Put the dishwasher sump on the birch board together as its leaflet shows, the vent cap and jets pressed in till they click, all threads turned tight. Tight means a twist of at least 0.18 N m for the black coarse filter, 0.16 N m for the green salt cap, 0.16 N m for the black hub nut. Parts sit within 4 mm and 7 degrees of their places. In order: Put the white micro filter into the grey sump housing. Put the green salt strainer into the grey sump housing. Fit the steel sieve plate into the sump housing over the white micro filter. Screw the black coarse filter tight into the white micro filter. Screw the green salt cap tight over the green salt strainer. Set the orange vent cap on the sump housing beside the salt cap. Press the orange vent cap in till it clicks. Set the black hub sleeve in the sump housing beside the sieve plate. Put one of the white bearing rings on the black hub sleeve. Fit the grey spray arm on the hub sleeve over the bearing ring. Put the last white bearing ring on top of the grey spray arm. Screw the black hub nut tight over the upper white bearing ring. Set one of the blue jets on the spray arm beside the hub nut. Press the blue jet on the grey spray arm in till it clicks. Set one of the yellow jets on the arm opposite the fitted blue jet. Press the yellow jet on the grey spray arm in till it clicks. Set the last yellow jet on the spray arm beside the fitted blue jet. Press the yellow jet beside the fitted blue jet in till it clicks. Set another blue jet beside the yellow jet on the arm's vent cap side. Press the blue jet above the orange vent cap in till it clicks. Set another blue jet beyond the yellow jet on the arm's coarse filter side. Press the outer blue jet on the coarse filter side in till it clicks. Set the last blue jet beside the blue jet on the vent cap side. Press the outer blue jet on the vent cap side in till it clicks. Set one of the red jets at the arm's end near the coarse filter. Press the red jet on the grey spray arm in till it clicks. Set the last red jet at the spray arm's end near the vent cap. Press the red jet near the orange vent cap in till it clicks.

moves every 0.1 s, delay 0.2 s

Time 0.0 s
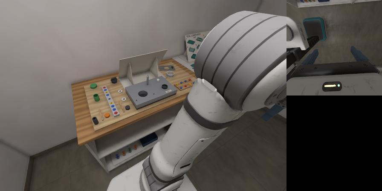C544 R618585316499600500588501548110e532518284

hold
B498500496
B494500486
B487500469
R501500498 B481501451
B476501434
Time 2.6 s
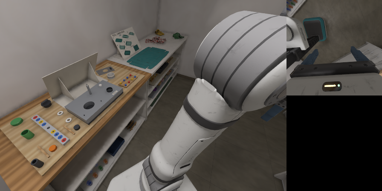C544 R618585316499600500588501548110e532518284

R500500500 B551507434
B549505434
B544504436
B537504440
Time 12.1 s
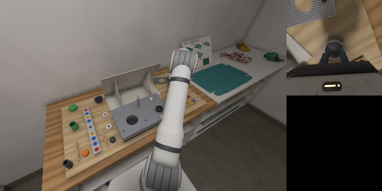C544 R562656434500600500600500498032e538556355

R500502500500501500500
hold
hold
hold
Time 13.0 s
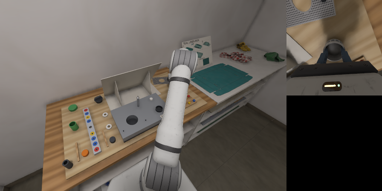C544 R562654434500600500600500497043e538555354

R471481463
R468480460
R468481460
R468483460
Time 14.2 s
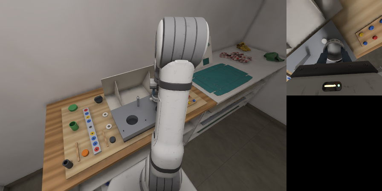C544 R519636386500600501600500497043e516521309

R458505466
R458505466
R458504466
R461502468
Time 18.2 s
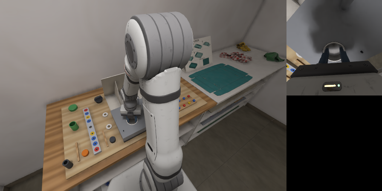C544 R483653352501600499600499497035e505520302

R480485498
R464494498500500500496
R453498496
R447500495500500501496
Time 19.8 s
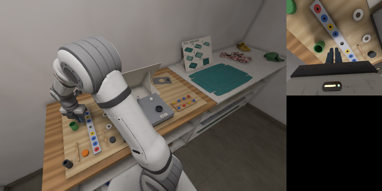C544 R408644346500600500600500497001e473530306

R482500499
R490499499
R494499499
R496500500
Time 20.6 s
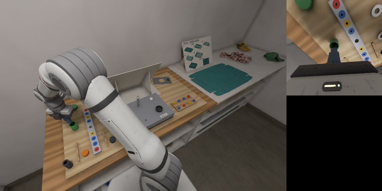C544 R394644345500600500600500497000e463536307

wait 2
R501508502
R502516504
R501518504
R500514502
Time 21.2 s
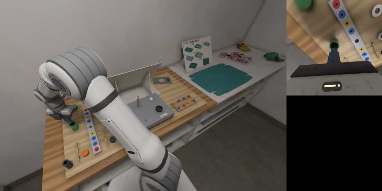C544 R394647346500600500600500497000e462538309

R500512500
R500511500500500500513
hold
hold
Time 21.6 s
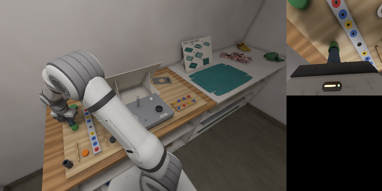C544 R395653347500600500600500497000e460540310

R501500500500501500500
hold
R500500500
hold
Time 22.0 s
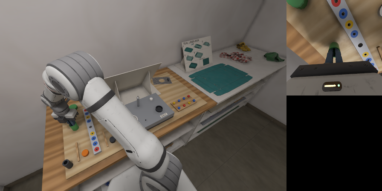C544 R395654347500600500600500496007e460540310

hold
R501486500
R503473500
R512468502
R522472504
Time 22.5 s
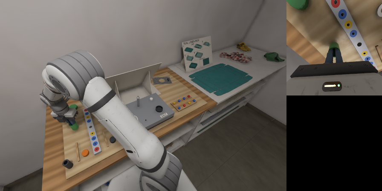C544 R395649347500600500600500496008e462538309

R535481507
R546489509
R551494511
R552495511
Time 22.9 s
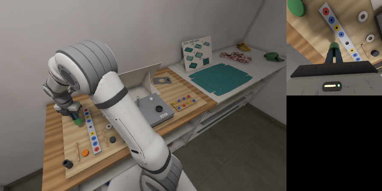C544 R409640350500600500600500496008e474530306

R553496510
R553496510
R553496511
R552496511
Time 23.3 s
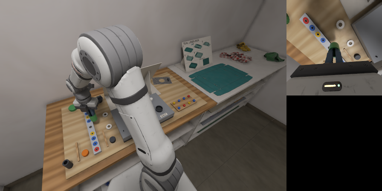C544 R432638354499600500600501496008e487524304

R553495511
R553495511
R553496511
R553496511
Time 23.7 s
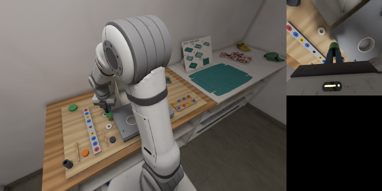C544 R455636358499600499600501496008e499520300

R553496511501499499500
R553496511
R553496511
R553496511
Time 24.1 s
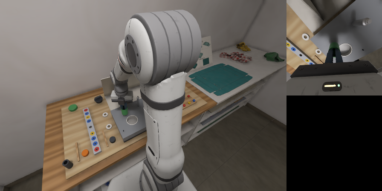C544 R477635363499600500600501497008e508518296

R553495511
R554495512
R554496512
R553496511
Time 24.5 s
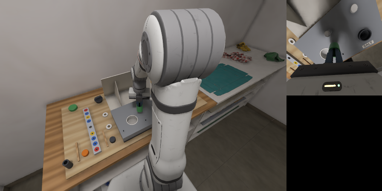C544 R500633367499600500600501497008e513518294

R548496510500500498500
R541497509
R529498507
R518498505
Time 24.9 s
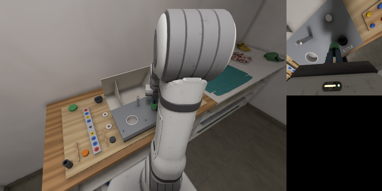C544 R520631371499600500600501497008e517518296

R510499502
R506499501
R503499501
R502500501
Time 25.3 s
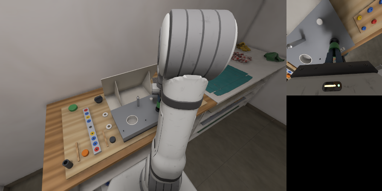C544 R526631372500600500600500497008e518518297

R501500501
hold
hold
hold
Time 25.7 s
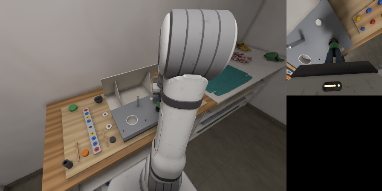C544 R527631372500600500600500497008e518518297

hold
R499508500
R497516501
R497517502499500501500
R499513501
R500513500500500500500
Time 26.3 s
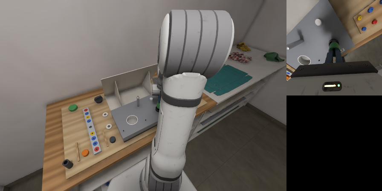C544 R526634373500600500600500497008e518519300

R500516499
R500521500
R500525500
R500521500
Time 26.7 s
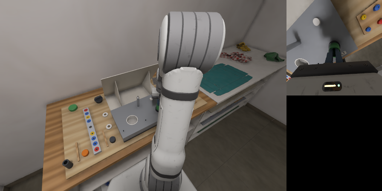C544 R526641373500600499600500497008e519520304

R500513500
R500506500
hold
hold
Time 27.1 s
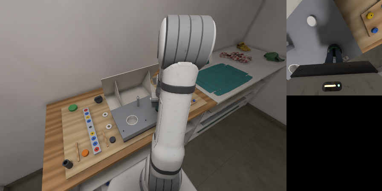C544 R526650373500600499600500497008e519522311

R500501500500500500497
hold
hold
hold
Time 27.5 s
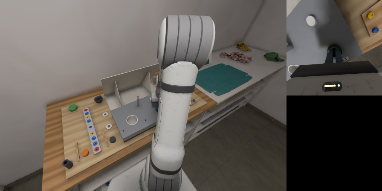C544 R526650373500600500600500497005e519522311

hold
hold
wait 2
R500487500
R501476501500501500528
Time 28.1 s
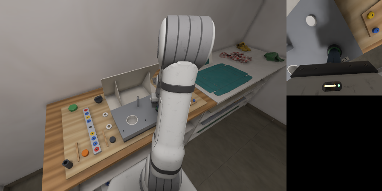C544 R526650373500600499600500497000e519522311

R503477503500504500500
R507485509499509500500
R514493518498518501500
R520498525498525501500
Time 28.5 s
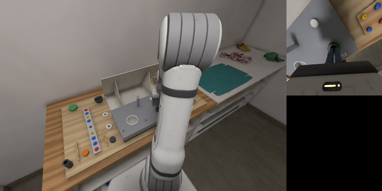C544 R527641375500600499600500491014e519521307

R523501530497530501500
R524501532497532501500
R525500532498532501500
R525500532498532502500
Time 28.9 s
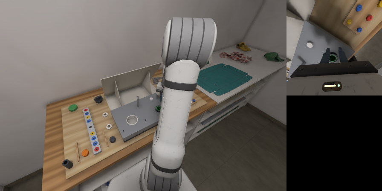C544 R535641385497600496590501456028e522523314

R524500533498533502500
R524500533499532502500
R523500533499532502500
R522501534499532503500
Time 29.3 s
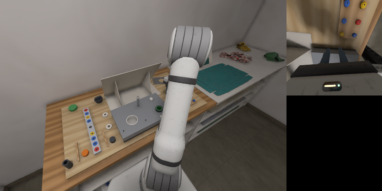C544 R546641399493600495558500419028e529530326

R518502536500533503500
R515503536500533503500
R511503537500532503500
R509505539501532503500
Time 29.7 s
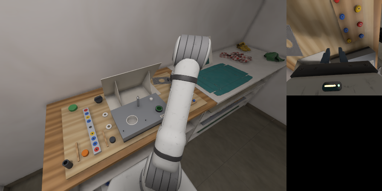C544 R555642416486599499507500400028e537540339

R505506540502532503500
R502506540502533503500
R501507542502533503500
R500508543502532502500
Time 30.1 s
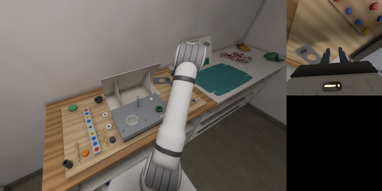C544 R558644431483598506465500406028e540547346

R500508542502532502500
R500507542503533502500
R501507542503533502500
R501507541503532502500
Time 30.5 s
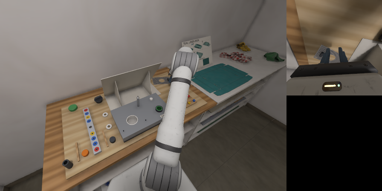C544 R558647450486598516425500434028e540558355

R501507537503529501500
R501506531503525501500
R501504522503517500500
R500502514502511500500
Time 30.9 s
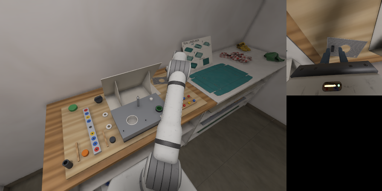C544 R559651468494597525403500478028e539573365

R500500508501506500500
R501501505501504500500
hold
R500500501500501500500
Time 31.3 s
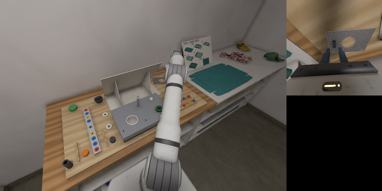C544 R559651472497596527401500489028e538578368

R500499501
hold
hold
hold
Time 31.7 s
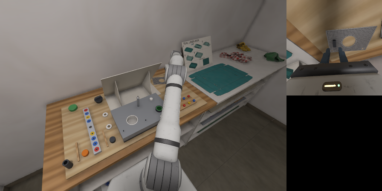C544 R559651473497596527400500490028e538578368

hold
R500507500499500500500
R499515501498500500500
R499518502
R499516502499500500500
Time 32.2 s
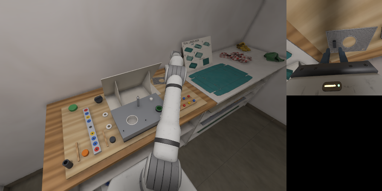C544 R559655473497597526400500490028e538581369

R500514500
R500512500500500500472
R500507500
R500503500
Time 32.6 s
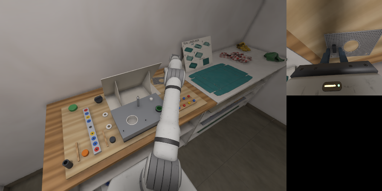C544 R559660473497597525400500490028e539584370

hold
hold
hold
hold
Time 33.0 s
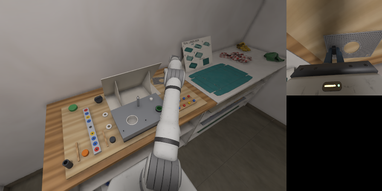C544 R559662473497597525400500490012e539585371

hold
R500490499
R501481497500498500500
R502480490500492500500
R505485481500484500500
R508485471500475500500
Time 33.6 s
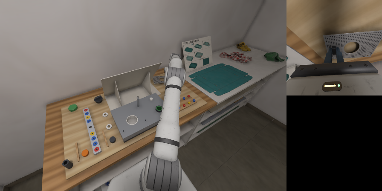C544 R559657472497597525401500487012e539583370

R509483464500469500500
R510482460499467500500
R511482460499466500500
R511483460499465500500
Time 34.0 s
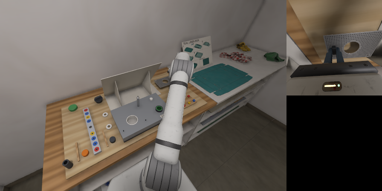C544 R562650459488597522413500451012e542569363

R511483459499465500500
R511482458500466500500
R511482458500466500500
R509483458499465500500
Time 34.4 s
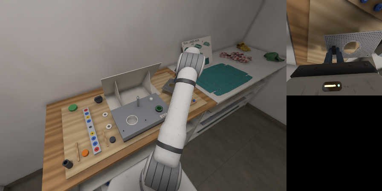C544 R567643442479597513449500414012e546558354

R507484458498465500500
R498487456499465500500
R488489454499466500500
R476493454499467499500
